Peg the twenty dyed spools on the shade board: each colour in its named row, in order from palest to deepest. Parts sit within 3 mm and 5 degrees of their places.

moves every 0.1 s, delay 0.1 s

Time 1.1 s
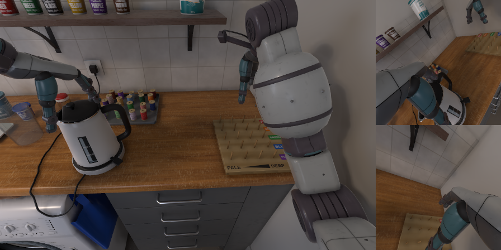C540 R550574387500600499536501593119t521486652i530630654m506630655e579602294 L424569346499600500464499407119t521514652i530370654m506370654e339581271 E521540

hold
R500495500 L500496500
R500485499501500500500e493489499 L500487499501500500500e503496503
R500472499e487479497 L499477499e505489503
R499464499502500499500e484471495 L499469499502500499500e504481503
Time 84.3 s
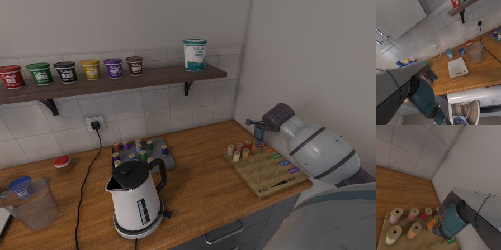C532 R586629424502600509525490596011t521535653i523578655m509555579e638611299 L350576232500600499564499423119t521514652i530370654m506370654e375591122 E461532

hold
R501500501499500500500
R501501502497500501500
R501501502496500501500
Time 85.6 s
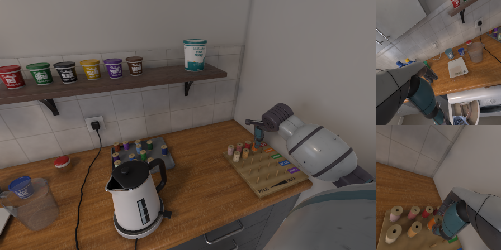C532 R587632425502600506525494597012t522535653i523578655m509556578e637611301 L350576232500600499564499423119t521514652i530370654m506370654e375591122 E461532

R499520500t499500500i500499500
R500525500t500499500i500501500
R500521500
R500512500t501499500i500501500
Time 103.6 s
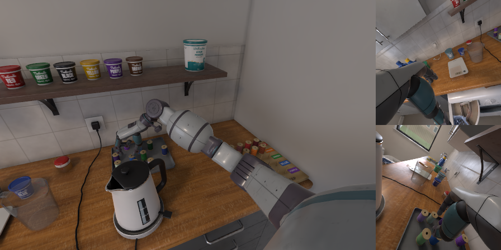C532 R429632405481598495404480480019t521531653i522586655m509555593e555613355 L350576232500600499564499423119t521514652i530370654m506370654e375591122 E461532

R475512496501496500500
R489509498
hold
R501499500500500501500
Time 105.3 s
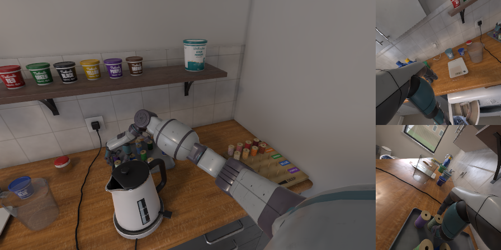C532 R419644403481598494406480474019t521531653i522586655m509555593e542616353 L350576232500600499564499423119t521514652i530370654m506370654e375591122 E461532

R500501500500501500500t500505500i500495500
Ri501495500
R501500500t500504500i501495500
Rt500499500i500499500
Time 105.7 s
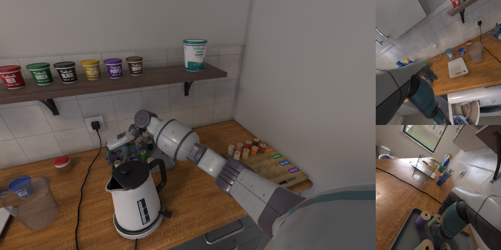C532 R419645403481598494405480475013t521534653i523582655m509555593e542617353 L350576232500600499564499423119t521514652i530370654m506370654e375591122 E461532

R500497500t500504499i500495499m500500499
R500483500t501508498i501492498m500499496
R502466500t501511497i501490497
R513455500500501500500m500500496
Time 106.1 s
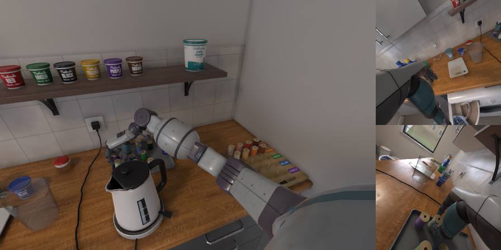C532 R419640403481598494405480475011t521535653i523579655m509554591e542616353 L350576232500600499564499423119t521514652i530370654m506370654e375591121 E461532

R526459499500502500500t501511498i501491498m500500496
R541474500500505500500t501510498m500500496
R551488500499507500500m500500496
R557497500499508500500
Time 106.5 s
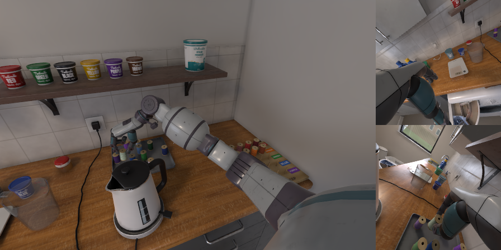C532 R434626403481598496404480481010t521536653i523580655m509554585e557612355 L350576232500600499564499423119t521514652i530370654m506370654e375591122 E461532

R558499500499508500500m500500496
R558500500499509500500
R557501499499510500500m500500496
R557500499499511500500
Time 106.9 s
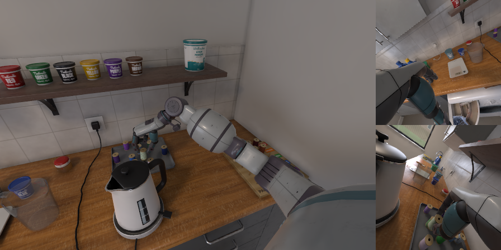C532 R454626403480598498402480492010t521536653i523579655m509554582e575613351 L350576232500600499564500423119t521514652i530370654m506370654e375591122 E461532

R557500499500512500500
R557500500500512500500t502510498m500502498
R556501499499512499500
R554501500499512499500
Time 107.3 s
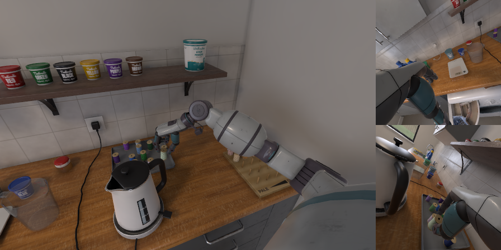C532 R477626403479598502403479508011t521536653i523580655m509555579e600608343 L350576232500600499564500423119t521514652i530370654m506370654e375591122 E461532

R551500500500511500500e547483474
R549500499500511500500e533504467
R550500499500511500500e521524461
R553501500499512499500e520523460
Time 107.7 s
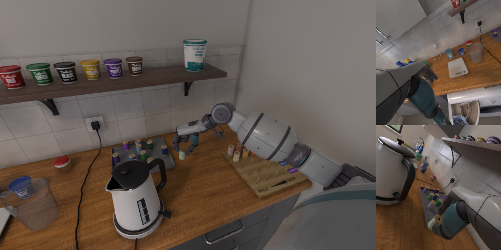C532 R498626403480598505405479524011t522536653i523580655m509556578e619603332 L350576232500600500564500423119t521514652i530370654m506370654e375591122 E461532

R556502501499512499500e523513462
R557499501500512499500e524507462
R557501500500512499500e521509461
R557500499500512499500e517510462
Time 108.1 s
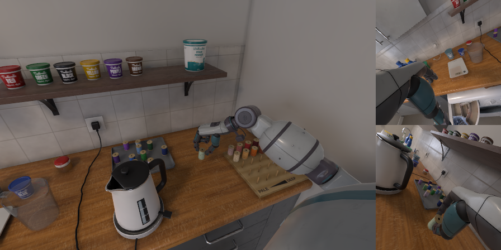C532 R520626403480598508411479540011t522536653i523580655m509556578e628611315 L350576232500600499564500423119t521514652i530370654m506370654e375591122 E461532

R557501500499511498500e514511464
R557501500499510499500e511510466
R556500501500509499500
R556502500500509499500
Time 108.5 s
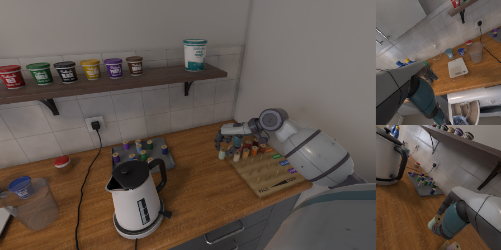C532 R544625403482598510418479553011t522536653i523580655m509556578e635615300 L350576232500600499564500423119t521514652i530370654m506370654e375591122 E461532

R555504500500508499500
R547508500499506499500
R533512501499504499500
R518513501
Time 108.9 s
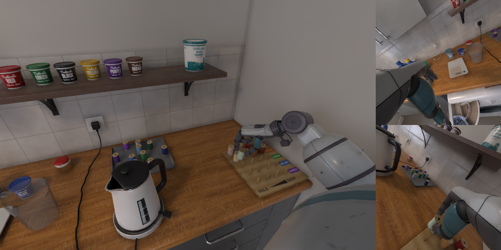C532 R564627403483598512423479560011t522536653i523580655m509556578e637618288 L350576232500600499564500423119t521514652i530370654m506370654e375591122 E461532

R507508500
hold
hold
hold
R498501503497500496500
